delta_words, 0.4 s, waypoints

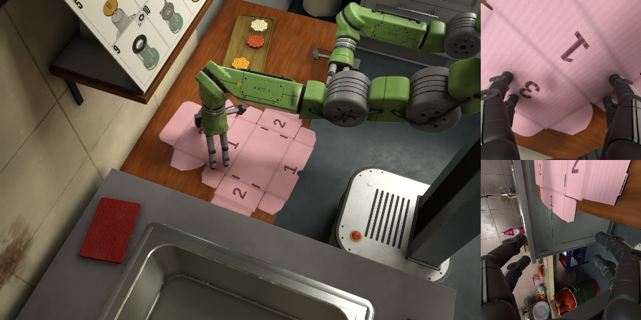R 263 940 785, -27 42 -87, 12 91 40, 95, tips 18 -55 147, 18 56 147, -18 56 147, -18 -56 147. L -79 995 672, -8 100 -2, 31 0 -95, 126, tips 19 75 146, 18 -74 146, -18 -73 147, -18 74 147. Base. Camera 1831, 0 85 53, 100 0 0

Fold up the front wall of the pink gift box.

R right 1 down 10 near 1 tipnear 1 close 1t500500500i500500500m500500500r500500500 L right 11 down 11 ccw 3 tipright 1t500500500i500500500r500500500 B500500500
